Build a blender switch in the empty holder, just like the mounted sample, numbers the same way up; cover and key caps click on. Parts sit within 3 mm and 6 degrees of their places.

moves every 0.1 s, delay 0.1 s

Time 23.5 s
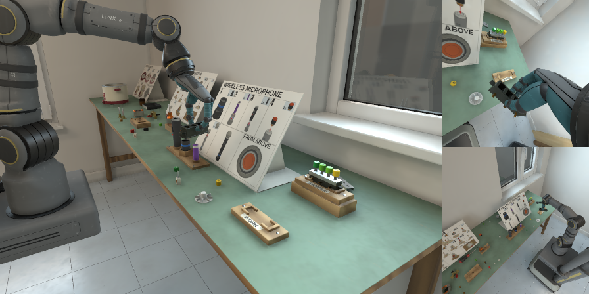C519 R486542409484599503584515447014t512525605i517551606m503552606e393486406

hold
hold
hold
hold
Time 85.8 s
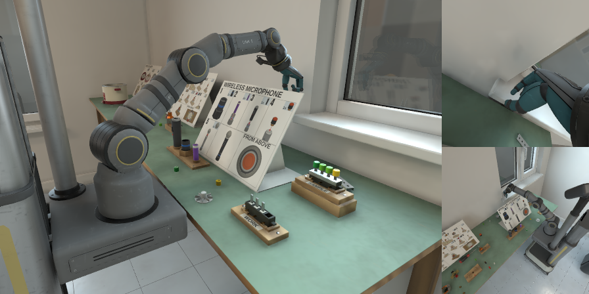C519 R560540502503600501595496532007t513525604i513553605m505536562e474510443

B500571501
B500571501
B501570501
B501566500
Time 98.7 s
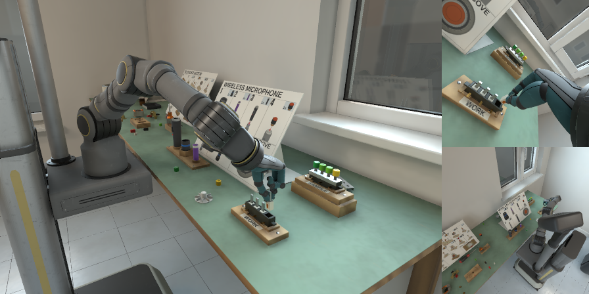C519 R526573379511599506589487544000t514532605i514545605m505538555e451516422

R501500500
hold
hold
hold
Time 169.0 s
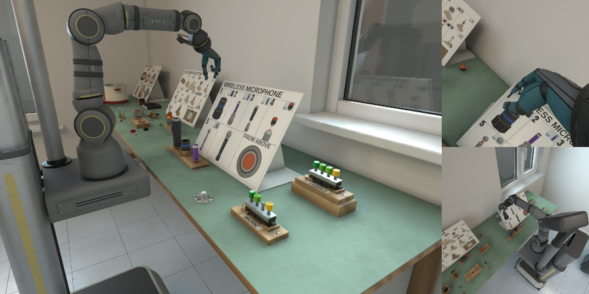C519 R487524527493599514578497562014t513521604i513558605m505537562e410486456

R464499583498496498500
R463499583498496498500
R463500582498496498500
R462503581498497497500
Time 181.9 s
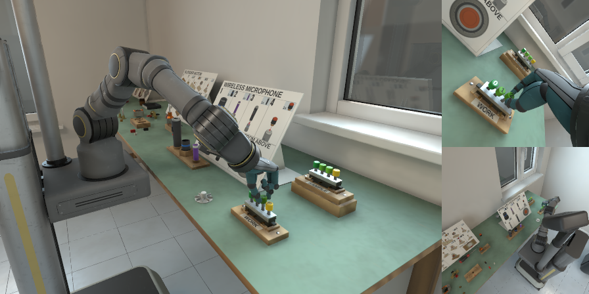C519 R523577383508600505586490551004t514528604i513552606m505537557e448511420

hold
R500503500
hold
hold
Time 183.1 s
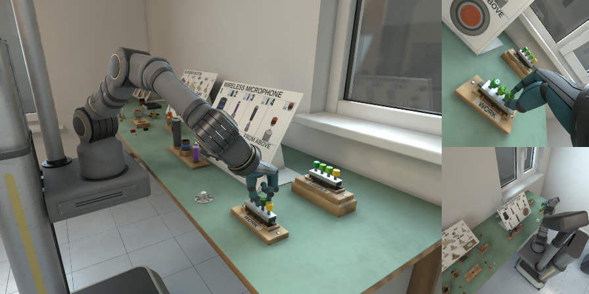C519 R523578383508600505586490551008t513525605i513554606m505537557e448511420

Rt500496500i500503500m500500502
Rm500499503
Rm500499503
R500498500m500500502
R500490500m500500502
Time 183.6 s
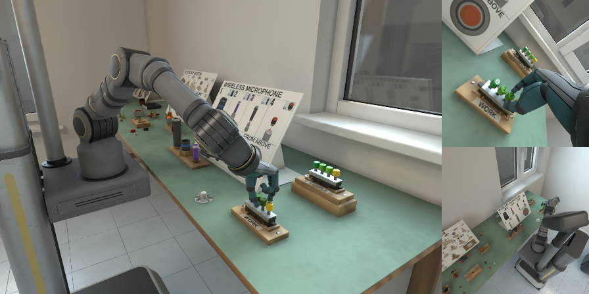C519 R523578383508600505586490551012t513522605i513557606m506536561e448511420

R500479500
R500471501m500501501
R500469501
R500477501
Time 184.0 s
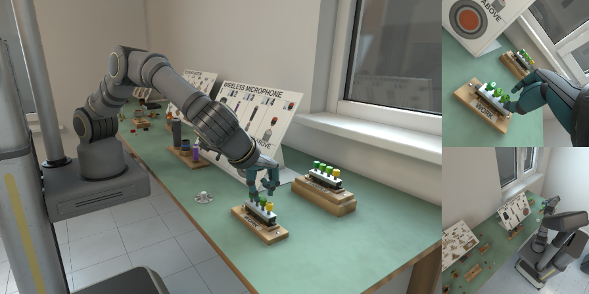C519 R523572383508600505586490551013t513522605i513557606m506536562e447509421

hold
hold
hold
hold
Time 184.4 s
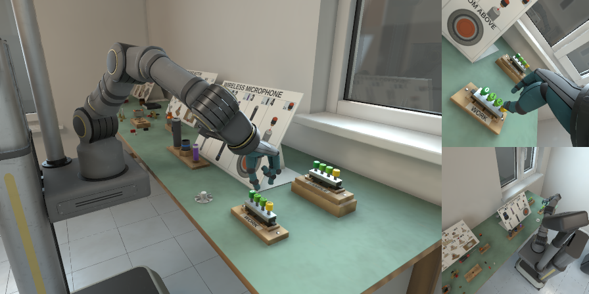C519 R523568383508600505586490551013t513522605i513557606m506537562e446508421

Ri500501500
Rt512505500i500507500m500499504
Rt533520493i500527498m498507526
Rt542537480i506551485m496543543
Rt532549467i506553477m498581527
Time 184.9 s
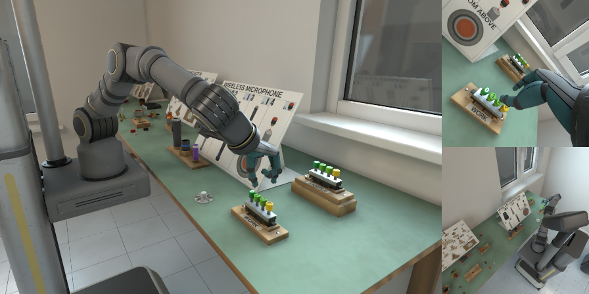C519 R523568383508600505586490551014t543537600i513583604m504543588e446508421

Rt504551462i507533482m499582502
Rt489536473i506514489m502553484
Rt490516487i504506494
Rt494503499i503501500m501501499
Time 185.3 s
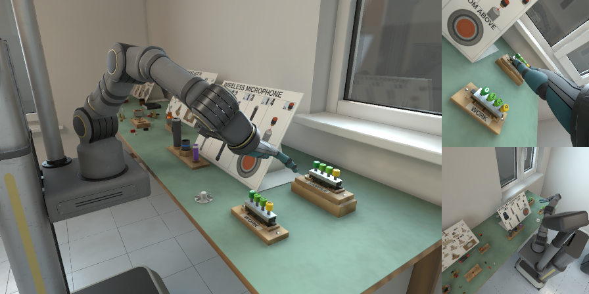C519 R523568383508600505586490551022t550586563i522617585m503624591e446508421

Rt497494508i502491508m501459516
Rt492488513i502484513m501419499
Rt484483514i502483513m501418465
Rt481485510i501483510m500448451
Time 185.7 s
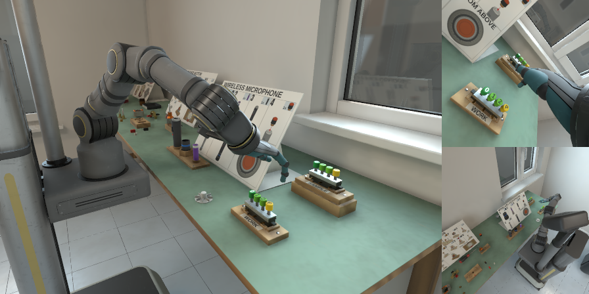C519 R523568383508600505586490551000t544579573i524607594m504565603e446508421

Rt486491504i500488506
Rt494498499
Rt499498500m500500494
R500499500499500501500t500498501m500501495
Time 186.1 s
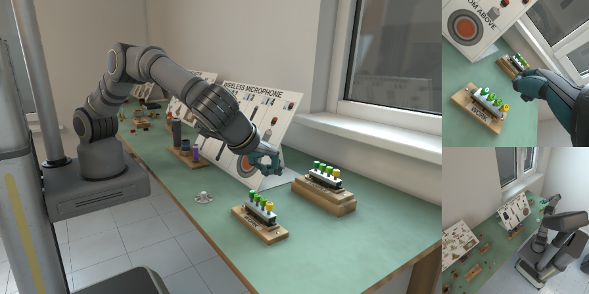C519 R523568383508600505586490551000t528568578i524593602m504533557e446508421

R497497497497503505500
R493495492494506511500t500498501
R490493488490511519500t499499500
R488492485487514527500
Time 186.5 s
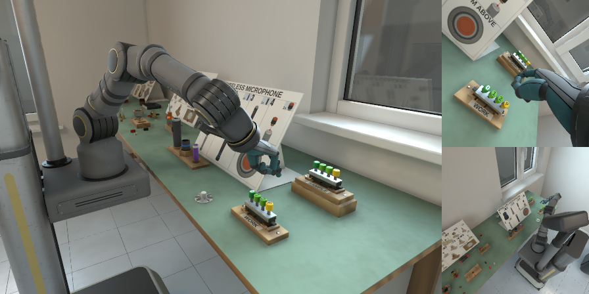C519 R522567382502600501588498548000t528566579i524593602m504534554e447508422

R487492484487516531500
R487494483487516530500
R489500486490513524500
R492506490493509516500
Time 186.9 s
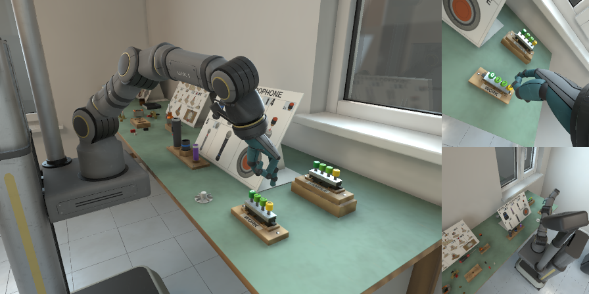C519 R516565376467594490589534529000t527565579i524593602m504534553e453513424

R495507495497505509500
hold
hold
hold
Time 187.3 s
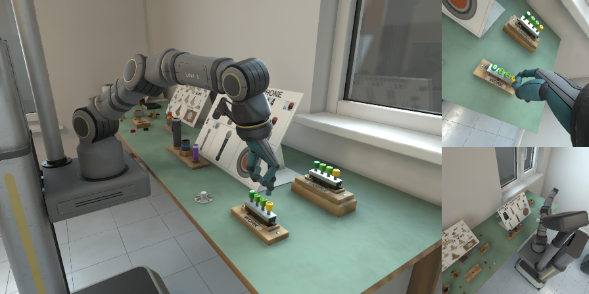C519 R515567374460591489587542524000t527565579i524593602m504534553e455516424

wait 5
R501504499
R501508499500499501500
R501511499
R500511499
R500509500
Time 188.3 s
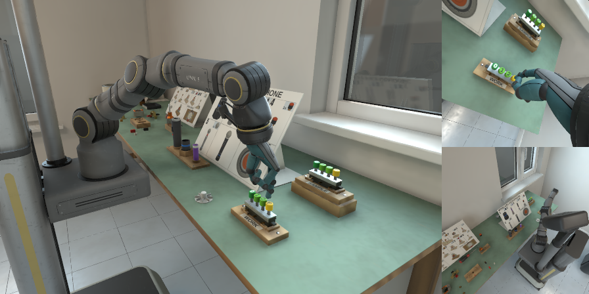C519 R515569374459590488587543525000t527565579i524593602m504534553e455517423

R500508500
R500507501
R500507501
R500509500
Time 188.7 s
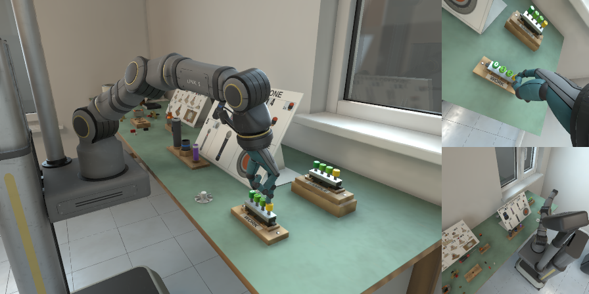C519 R515571374460591488587542525000t527565579i524592602m504534553e455517424

R500510500
hold
hold
R499502500
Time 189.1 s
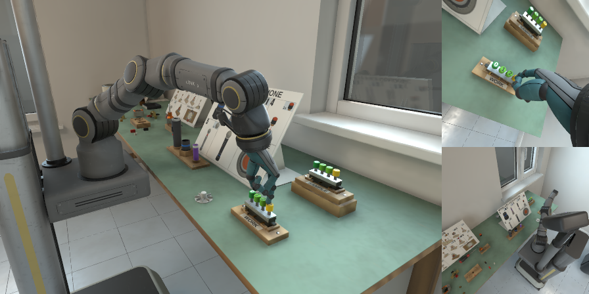C519 R515571374461592489588540525000t527565579i524592602m504534553e455516424

R499495500499500503500
R499490500
R500486500
R500488501
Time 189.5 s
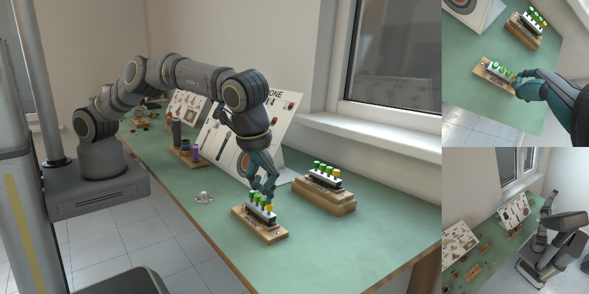C519 R515570374460591489587542525000t527565579i524592602m504534553e455517423

hold
hold
hold
hold
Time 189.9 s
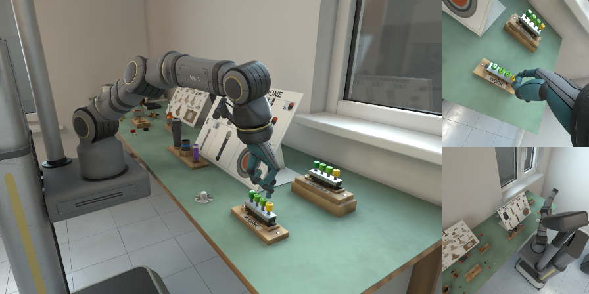C519 R515568374459591488587542525000t527565579i524592602m504534553e455517423

R496499508
R492500514500501500500
R491501516
R493504513
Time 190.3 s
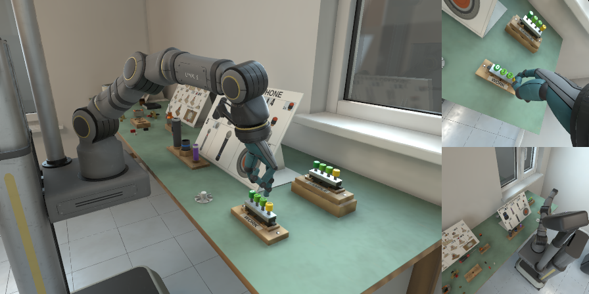C519 R513568376459591488587542525000t527565579i524592602m504534553e454514425

R496507507
R499508503
R500508501
R501507501
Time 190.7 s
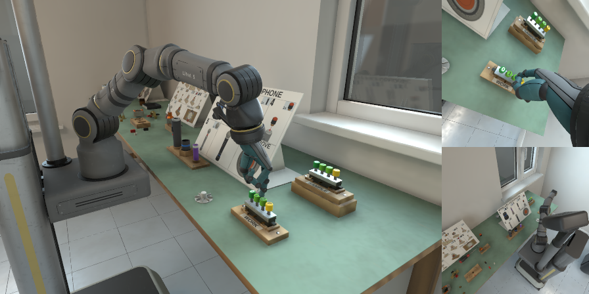C519 R512570378459591489587542524000t527565579i524592602m504534553e453511428

R500507501
R500507501
R500509500
R500510500
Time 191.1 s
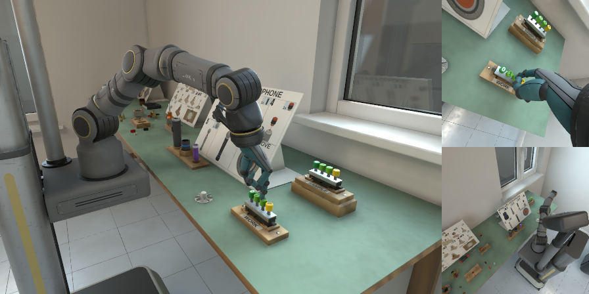C519 R512571378460591489588541524000t527565579i524592602m504534553e453510428

hold
R499507500
R499501500
R499495500
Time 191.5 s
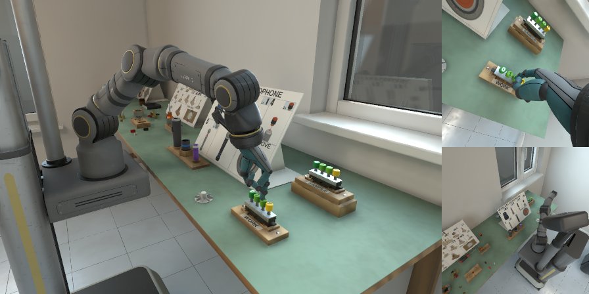C519 R512571378462592489588540525000t527565579i524591602m504534553e453510428

R499490500
R500486500
R500488501
hold
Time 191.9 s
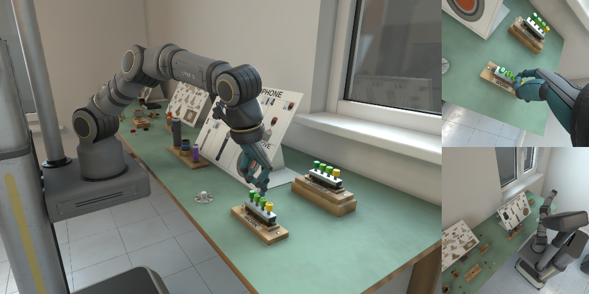C519 R512568378460591489587542524000t527565579i524592602m504534553e453510428

R500497501
hold
hold
hold
R496500507
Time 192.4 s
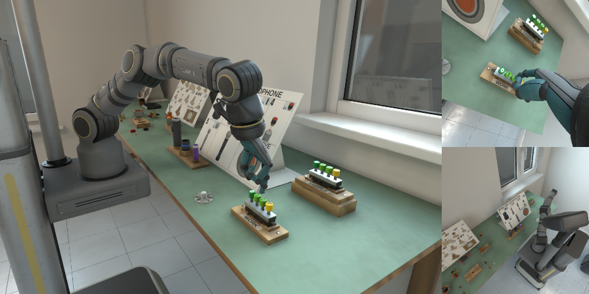C519 R512567378459591489587542524000t527565579i524592602m504534553e453510428

R492501513e495487515
R491502514
R493504511
R497507506
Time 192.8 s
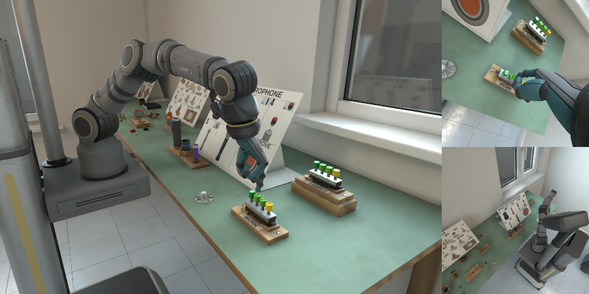C519 R510568381459591489587542524000t527565579i524592602m504534553e451507431

R499508503
R500509501
R500508501
R500507500
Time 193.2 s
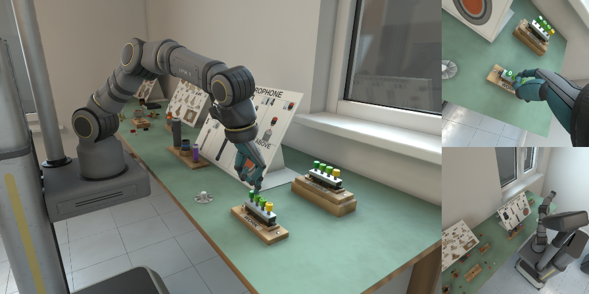C519 R509570382459591489587542524000t527565579i524592602m504534553e451506433

R500507500
R500509500
R500510500
hold
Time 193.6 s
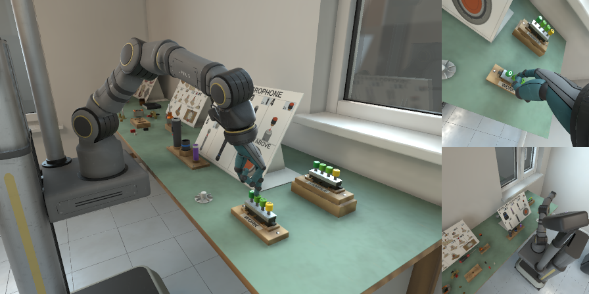C519 R509571382461591489588541524000t527565579i524592602m504534553e451506433

hold
R499502501
R499495501
R499490501
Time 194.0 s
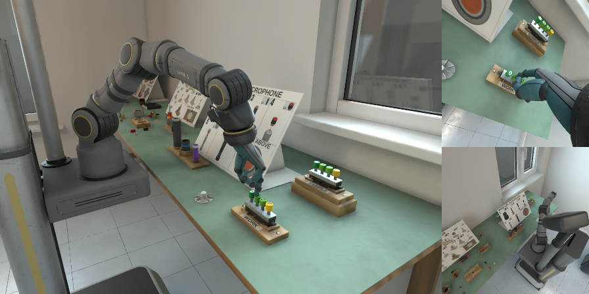C519 R509571382461592489588540525000t527565579i524592602m504534553e451506433

R500486501
R500488500
hold
hold
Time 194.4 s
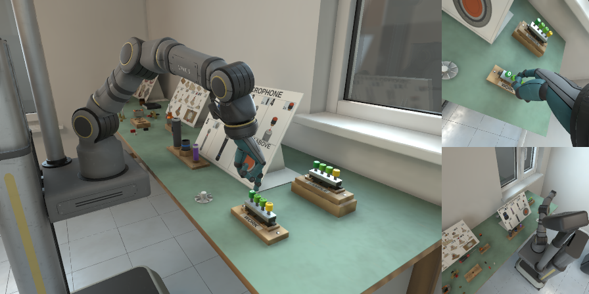C519 R509568382459591489587542524000t527565579i524593602m504534553e451506433

hold
hold
R497499508
R493500515
R493501516
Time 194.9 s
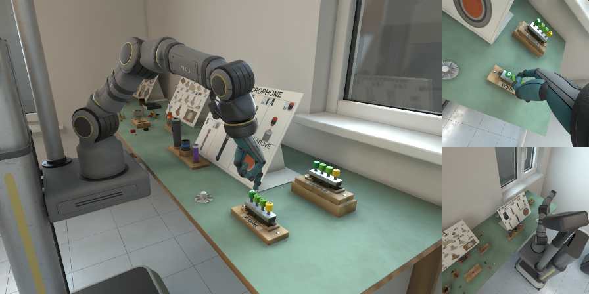C519 R508568384459591489587542524000t527565579i524593602m504534553e450505434

R494504512
R498507506
R499508503
R500508502
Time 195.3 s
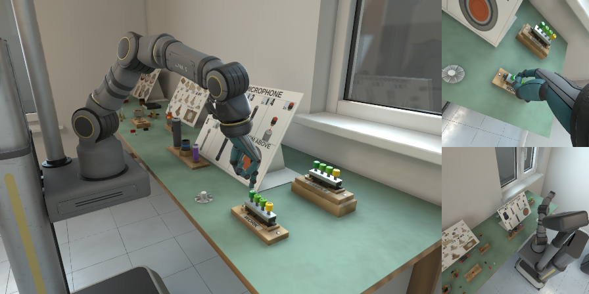C519 R507569387459591489587542524000t527565579i524593602m504534553e448503436

R500508501
R500507501
R500507500
R500509500500499500500
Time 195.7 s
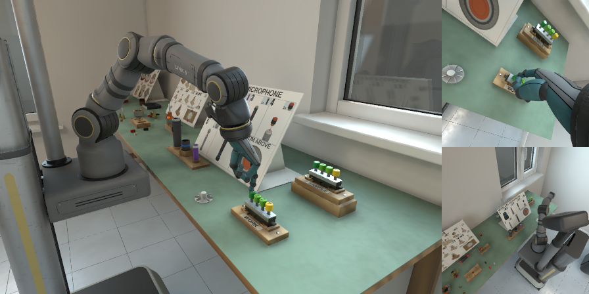C519 R507571387460591489588542524000t527565579i524592602m504534553e448503436

R500510500
hold
R500507500
R499501500
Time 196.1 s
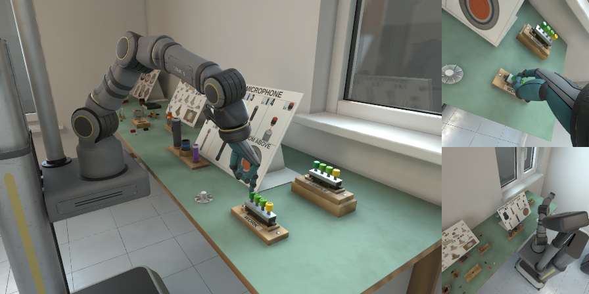C519 R507572387462592489588540525000t527565579i524592602m504534553e448502436

R499495500
R499489500
R500486500
R500488501
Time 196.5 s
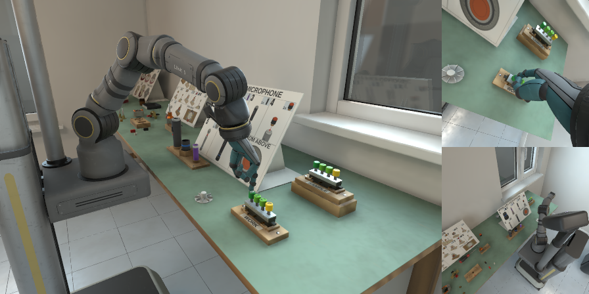C519 R507569387460591489587541525000t527565579i524592602m504534553e448502436

hold
hold
hold
hold
R500490499
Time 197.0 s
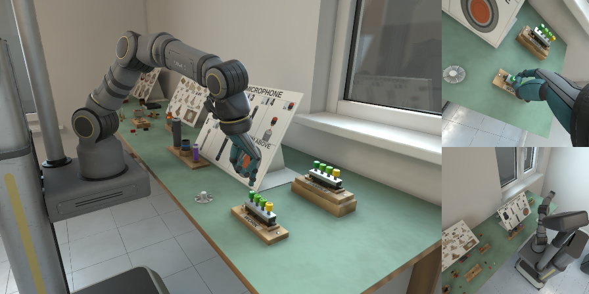C519 R507568387460591488587542525000t527565579i524593602m504534553e448502436

R499480496
R495469485
R491463473
R487462462
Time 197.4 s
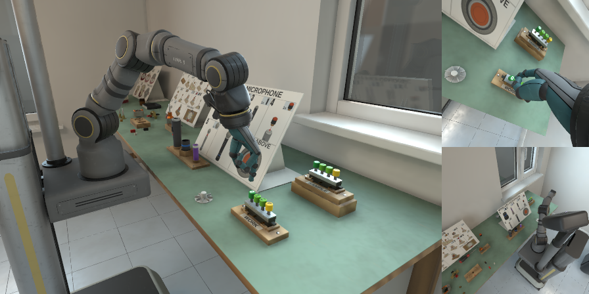C519 R507563386460591488587542525000t527565579i524593602m504534553e447502435

R485463458
R486469462
R488476469
R492486481
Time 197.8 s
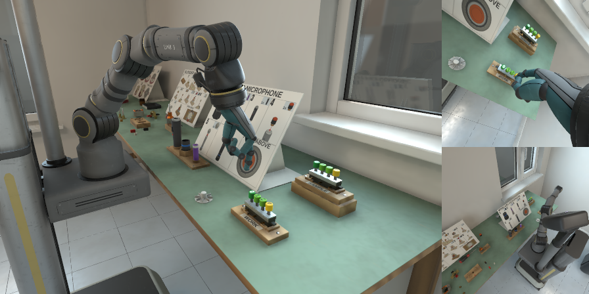C519 R502551373460591488587542525000t527565579i524593602m504534553e447505427

hold
R499497497
hold
hold
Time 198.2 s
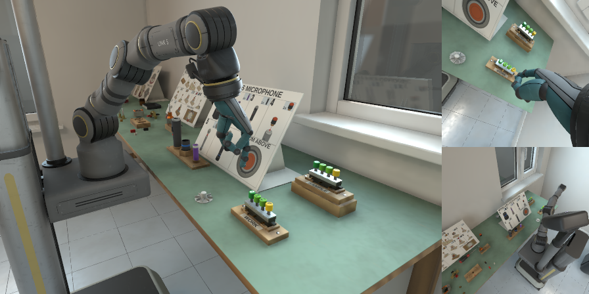C519 R500548368460591488587542525000t527565579i524593602m504534553e448508423

hold
Rt500499502i499500500
Rt499487513i496499501m500500502
Rt495462526i493498502m501501504
Rt490439524i491497502m501501506
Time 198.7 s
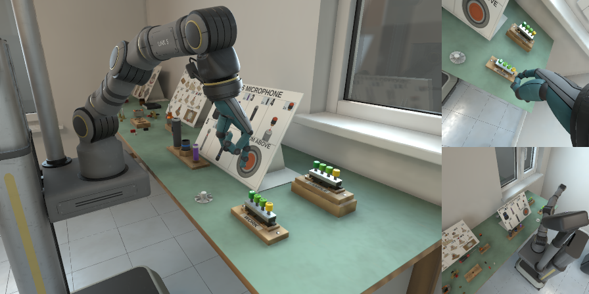C519 R500548368460591488587542525000t527560586i522592602m504534554e448508423

Rt488439513i492497501
Rt489455501m500502505
Rt493475496m500502504
hold
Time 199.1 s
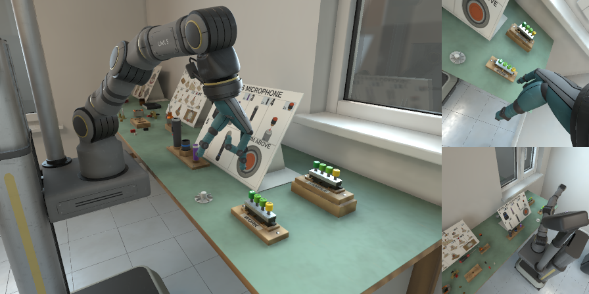C519 R500548368460591488587542525053t515497605i513589604m505536561e448508423

hold
hold
hold
hold
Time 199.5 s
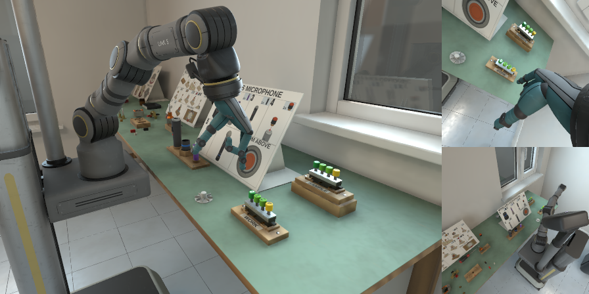C519 R500548368460591488587542525061t512489603i513589604m505537563e448508423

hold
hold
hold
hold
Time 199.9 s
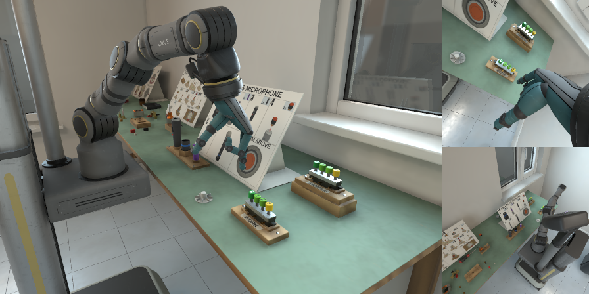C519 R500548368460591488587542525061t512489603i513589604m505537563e448508423

hold
